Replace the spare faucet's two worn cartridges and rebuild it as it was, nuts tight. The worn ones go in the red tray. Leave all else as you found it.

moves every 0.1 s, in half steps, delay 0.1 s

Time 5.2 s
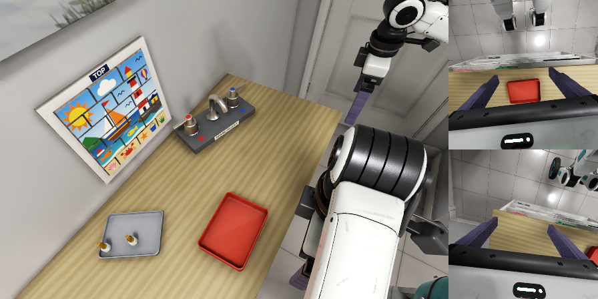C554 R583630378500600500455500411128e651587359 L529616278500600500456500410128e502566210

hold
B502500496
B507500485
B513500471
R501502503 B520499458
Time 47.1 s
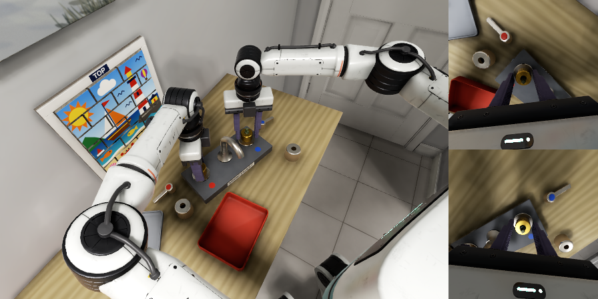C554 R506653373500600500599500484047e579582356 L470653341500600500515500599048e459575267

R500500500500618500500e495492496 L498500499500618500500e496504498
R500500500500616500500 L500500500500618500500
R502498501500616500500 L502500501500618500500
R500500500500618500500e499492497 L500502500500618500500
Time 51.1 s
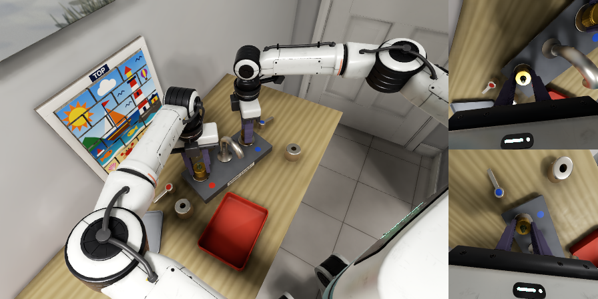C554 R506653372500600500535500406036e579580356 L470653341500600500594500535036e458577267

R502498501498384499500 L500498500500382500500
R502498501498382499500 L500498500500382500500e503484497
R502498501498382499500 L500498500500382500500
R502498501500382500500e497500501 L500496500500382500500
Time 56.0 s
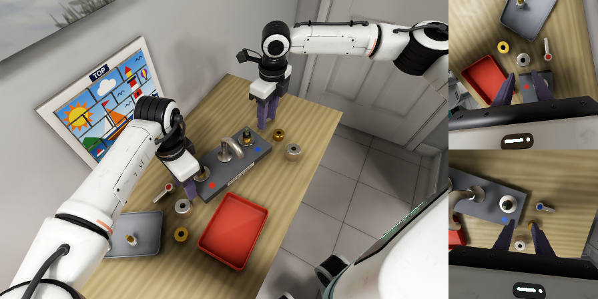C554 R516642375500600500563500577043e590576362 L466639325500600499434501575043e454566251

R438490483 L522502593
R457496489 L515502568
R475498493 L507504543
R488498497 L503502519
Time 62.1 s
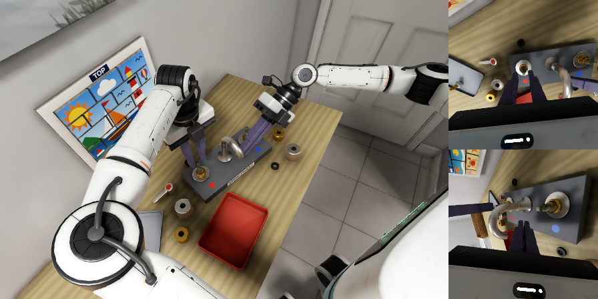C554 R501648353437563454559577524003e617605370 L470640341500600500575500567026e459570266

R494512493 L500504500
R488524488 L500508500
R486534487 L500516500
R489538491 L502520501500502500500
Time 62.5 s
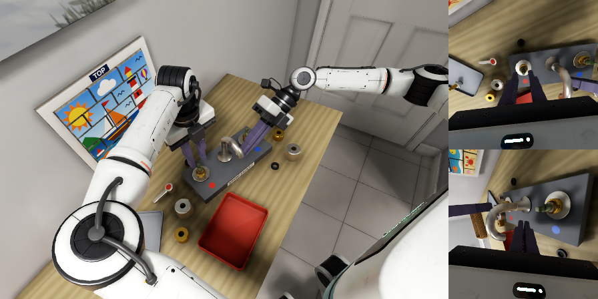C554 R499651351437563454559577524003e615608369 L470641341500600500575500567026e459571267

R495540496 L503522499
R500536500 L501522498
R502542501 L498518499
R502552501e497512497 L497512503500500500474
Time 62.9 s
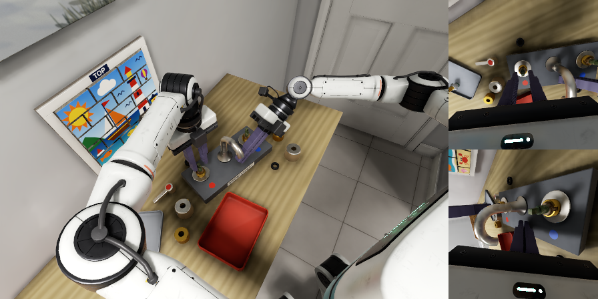C554 R499656351436561454557578524001e615611368 L471645340500600500575500566026e459573267

R502554501 L496508505
hold
hold
hold
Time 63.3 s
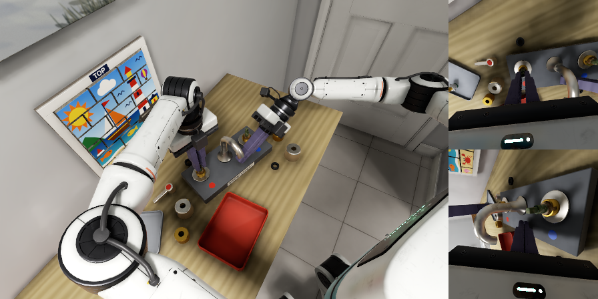C554 R499656351435560454556580524000e616611368 L471646340499600500575500566006e459573267

hold
L496502505
L496492505
L496482505
L496468505
L496454505
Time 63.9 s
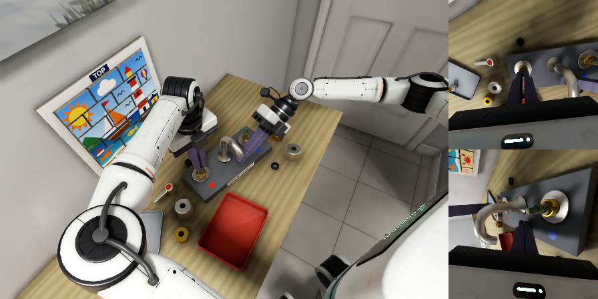C554 R499656351435560453556580524000e616611368 L471646340500600500575500566006e459573267

L498438505
L500428504
L507422499
R504550500 L514450484
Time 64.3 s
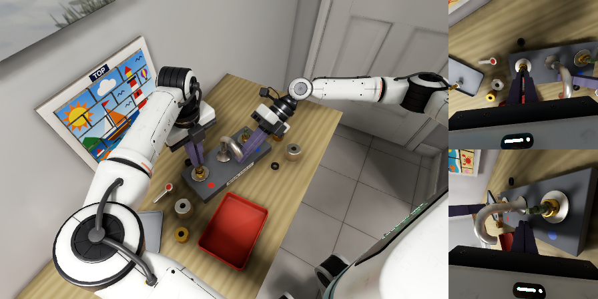C554 R498656351434559454555580524000e615611368 L471635340500600501575500566006e460568266

R504536500 L533486460
R508516501 L559508437
R515484507 L573524421
R524452515 L579536417e483498455
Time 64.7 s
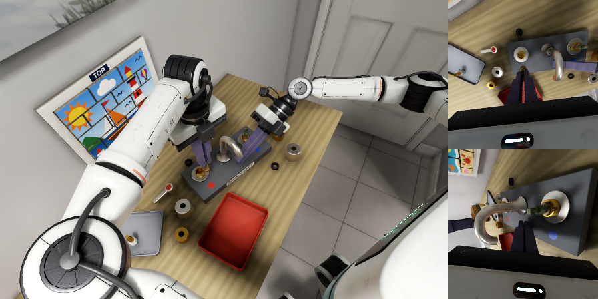C554 R498656351436561454557578524003e616610369 L480632330499600501575500566006e456566257

R524440520 L581542418e487500466
R522458514 L571542424e489504475
R511480509 L551534444
L532524464
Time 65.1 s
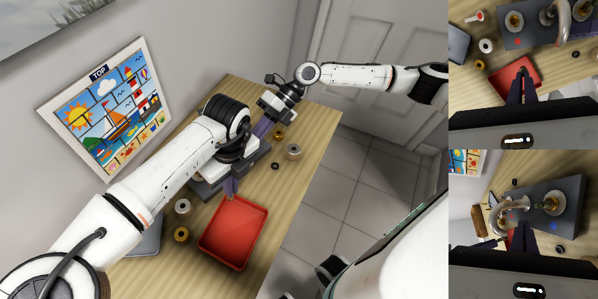C554 R504645354437563454559577524003e620605370 L496640313499600501575500566006e454566251

R500502500 L516514483
hold
hold
hold
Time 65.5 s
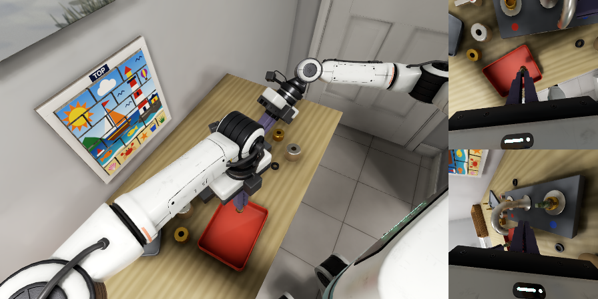C554 R504645354437563454559577524003e620605370 L499642310500600500575500566006e453566250

L498512495
L495526491
L496538494
L499544497
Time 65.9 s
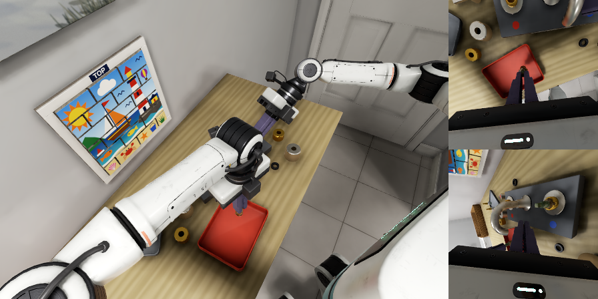C554 R504646354437563454559577524003e620605370 L498647308500600500575500566006e452569250

L499538497
L500526500500500500520
L500512500
L500506500
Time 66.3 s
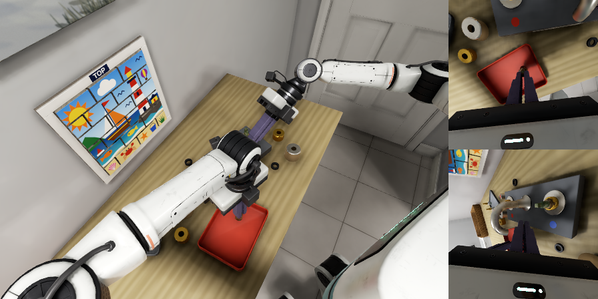C554 R504645354437563454559577524003e620605370 L498653308500600500575500566006e452571251

hold
hold
hold
L500496500
L500484500
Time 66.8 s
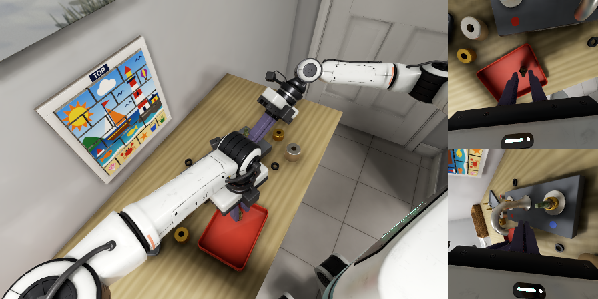C554 R504646354437563454559577524003e620605370 L498653308500600500575500566026e452571251

L498470499
L482458496
L462456492
R500500500 L431464482e488494440
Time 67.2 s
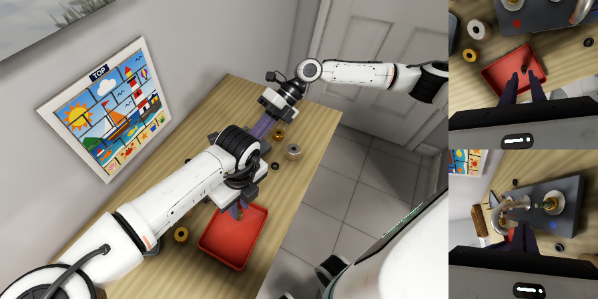C554 R504646354437563454559577524003e620605370 L496646308500600500575500566026e451569246

L402474474e485506425
L388484472e486516424
L386490471e490522434
L386496471e494520440
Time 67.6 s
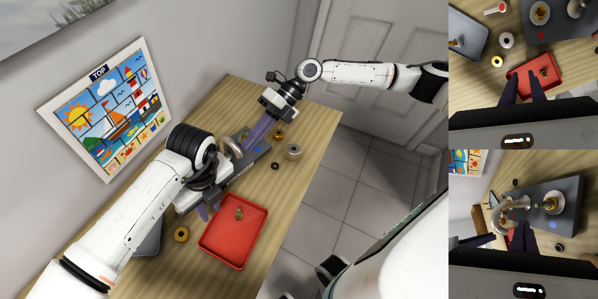C554 R504646354437563454559577524003e620605370 L474641302500600500575500566026e448572230

L384500470
L383500472
L385502473
L391502473
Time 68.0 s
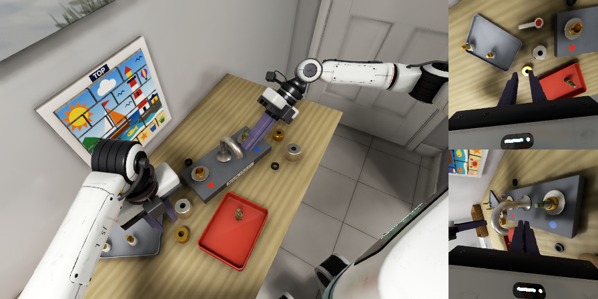C554 R504646354437563454559577524003e620605370 L448640296501600500575499566026e448576220

L401502476
L427502482
L455504488
L480502495
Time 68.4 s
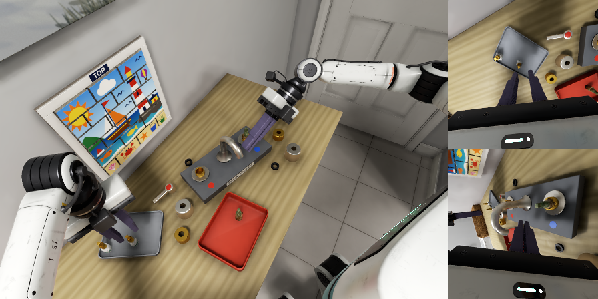C554 R504646354437563454559577524003e620605370 L430641292501600500575499566026e447578219

L494500499
hold
hold
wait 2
L501500503
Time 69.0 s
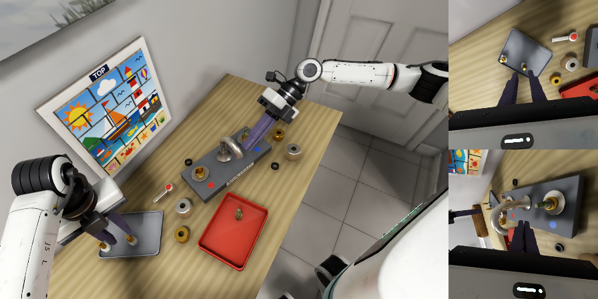C554 R504646354437563454559577524003e620605370 L428641291500600500575500566026e447578219

hold
L502500501
hold
hold
hold
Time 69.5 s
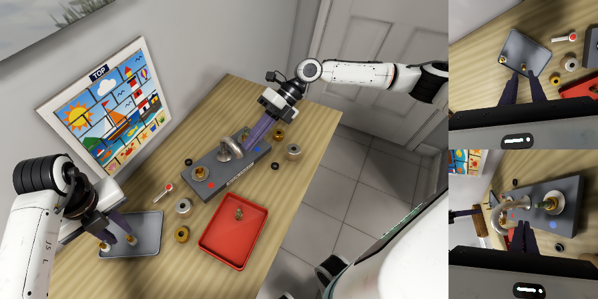C554 R504646354437563454559577524003e620605370 L428641291500600500575500566026e447578219

L499502502500482500500e501492503
L498510504500466500500
L499530506500460500500
L499550506500462500500
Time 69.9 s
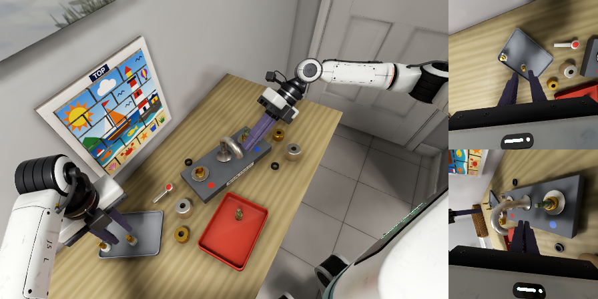C554 R504646354437563454559577524003e620605370 L428644292500600500560500580026e447578220

L500552504501476498500
L500542500501492498474
L501522498
hold
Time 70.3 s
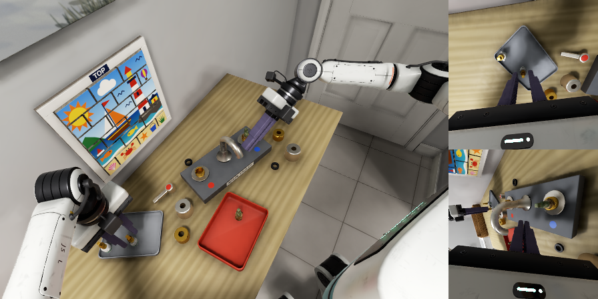C554 R504646354437563454559577524003e620605370 L428653293501600500551500586023e447581220

L500500500
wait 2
L499498502
L499486502
L501470503
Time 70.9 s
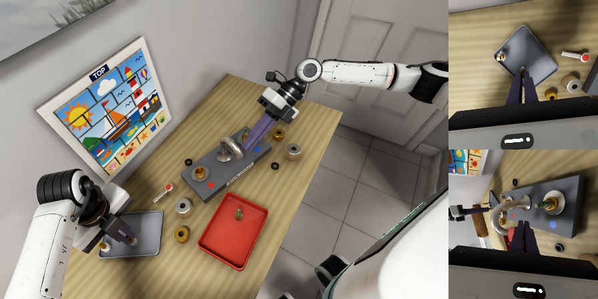C554 R504646354437563454559577524003e620605370 L428653293501600500551500586006e447580220

L507460508499494502500
L518456519500484500500
L538460543500468500500
L556468567498452499500e504468554
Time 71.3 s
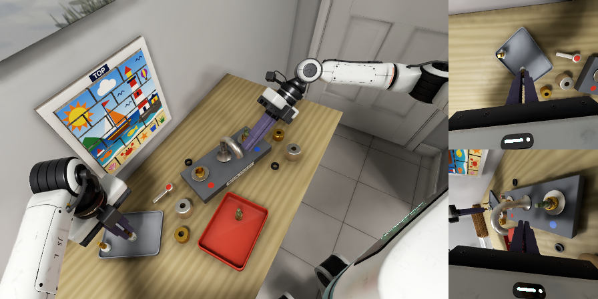C554 R504646354437563454559577524003e620605370 L431644296500600501543499590006e447577224

L568478579498442499500
L572484585500438500500
L573490586502436501500
L573494586502436501500
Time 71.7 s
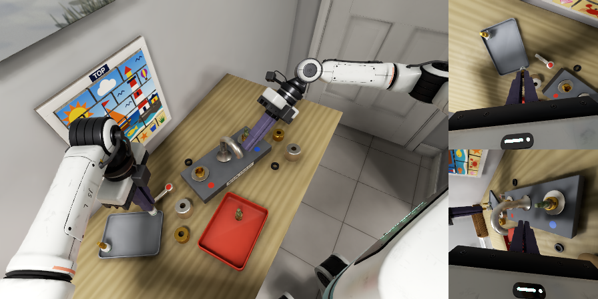C554 R504646354437563454559577524003e620605370 L446639313500600500500500600006e450571241

L573496586501436498500
L572498585501436498500e532480585
L566500578502440501500
L557500567502450501500
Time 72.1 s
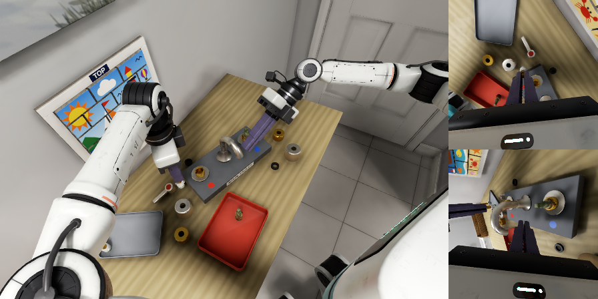C554 R504646354437563454559577524003e620604370 L462639332500600500454500589006e457567259

L540500547501464498500
L523500528501478498500
L510500513502490501500
hold
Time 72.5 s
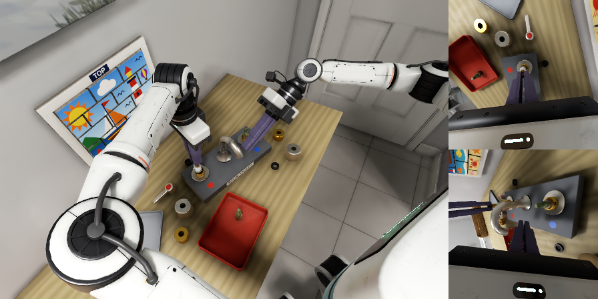C554 R504646354437563454559577524003e620604370 L470639341501600500434500575006e461567266

hold
hold
hold
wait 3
L497500501
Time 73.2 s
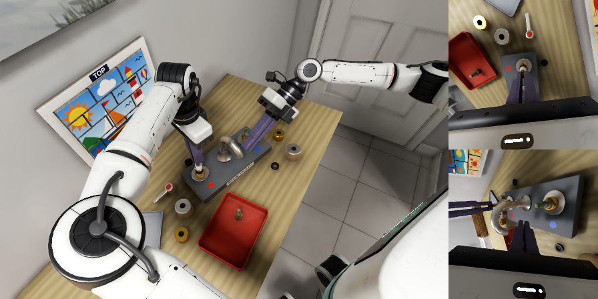C554 R504646354437563454559577524003e620605370 L470639341500600500434500575006e461567266

L497500503
L497500501
hold
hold
L500508500500502500500
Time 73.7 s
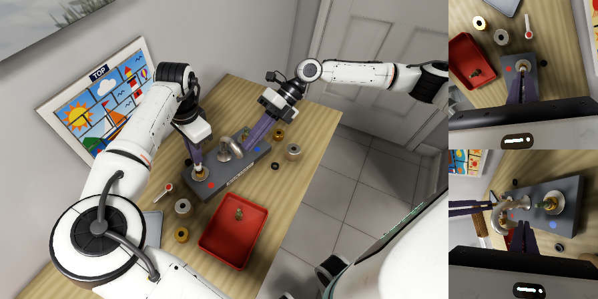C554 R504646354437563454559577524003e620604370 L470639341500600500434500575006e461567266

L502518501
L500524500
L500526500
L500526500
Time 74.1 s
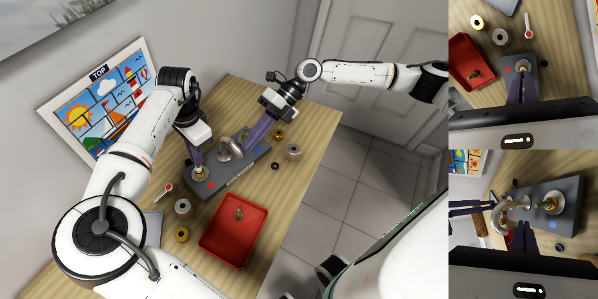C554 R504646354437563454559577524003e620604370 L470642341500600500434500576006e460569267

L500532500
L500544500
L498552499
L498550499
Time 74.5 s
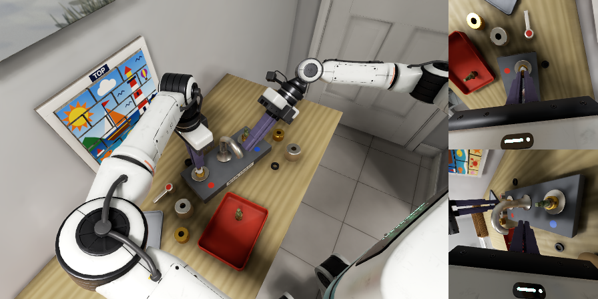C554 R504645354437563454559577525003e620604370 L470646342500600501434499575006e460571267

L499550497
L499554497
hold
hold
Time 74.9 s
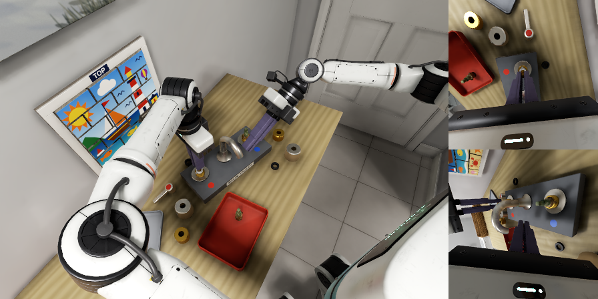C554 R504645354437563454559577525003e620605370 L470647342499600502434498575006e460571267

R497496507502500495522 L499542497
R496488514509498491500 L499528497
R495486522519494482500 L501516498
R498486528530492472500e445430500 L501506498498500499516
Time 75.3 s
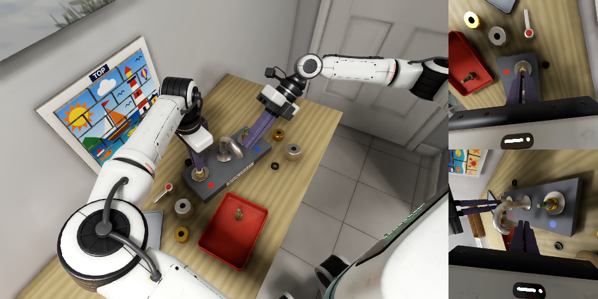C554 R504643356443571458564570531009e616599370 L470647342500600501434499575006e460571267

R501486533538490464500e432418491 L501504498498500499500e500502500
R503486538540488461500e417422480 Le503496503
R503488543540486459500e407428467 L500500500
R505488544539486458500
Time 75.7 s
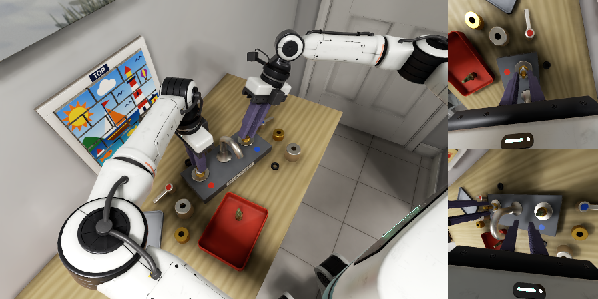C554 R504640365470593478576537554025e598583366 L470647341500600500434500576022e460570267

R504492539536486459500
R505496533532488464500
R503504523522492475500
R502510514513494486500 L500498500
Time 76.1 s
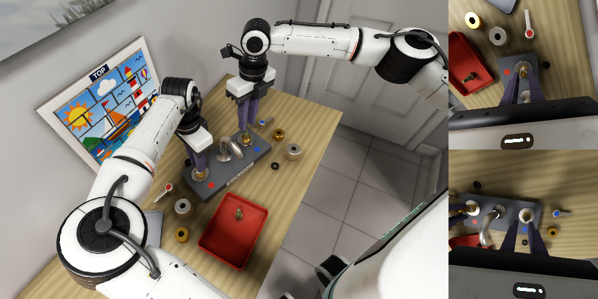C554 R505639372497600498576504565025e580576356 L470647341500600500434500575022e460570267

L499486502
L499470502
R500502500500500500500 L502452501
L504444500503500497484
